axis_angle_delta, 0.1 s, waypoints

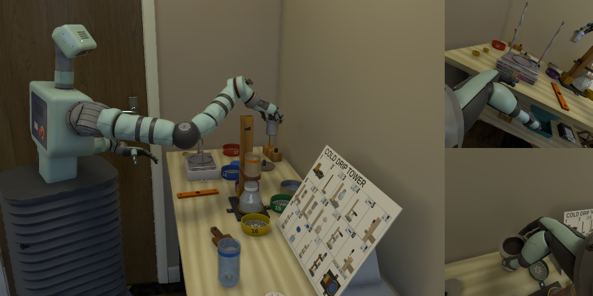R 689 -415 1100, 53 28 -80, 43 -90 -3, 35, tips 13 6 104, 13 70 105, 6 38 53. L 334 -22 876, 8 -92 -39, -99 -13 11, 81, tips 13 10 103, 18 -89 104, 3 -90 105. Base. Camera -366 -1604 1570, 53 77 -35, 82 -57 0

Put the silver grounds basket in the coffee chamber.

right position: -1.1 -2.6 0.7; rotation: -0.12 0.21 -0.97 1.0; gripper: 2.0; thumb: 0.1 1.7 -0.1; index: 0.1 -1.7 -0.2; middle: 0.0 0.0 0.0
left position: 0.0 0.0 0.0
base: -0.1 0.0 -0.1
